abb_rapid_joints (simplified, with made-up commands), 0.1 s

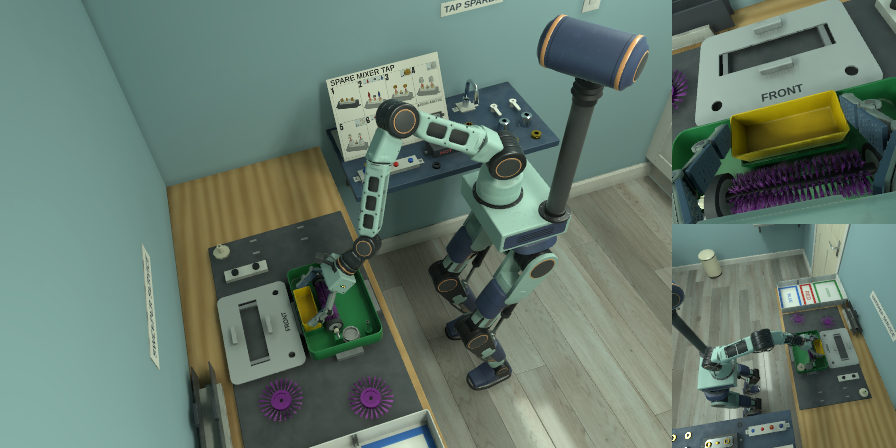R joints 11 52 30 109 41 -35 132, 684 103 78, 73 0 -68, 0 -100 0, 128. Torso joints 381. Base. Camera 726 1076 1490, -11 -66 -74, -95 28 -10
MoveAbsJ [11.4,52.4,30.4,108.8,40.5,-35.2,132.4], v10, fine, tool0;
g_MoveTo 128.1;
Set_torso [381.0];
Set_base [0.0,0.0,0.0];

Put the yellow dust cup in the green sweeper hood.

MoveAbsJ [11.3,53.1,30.3,108.6,39.8,-35.6,132.9], v30, fine, tool0;
g_MoveTo 127.0;
Set_base [0.1,-0.1,0.0];
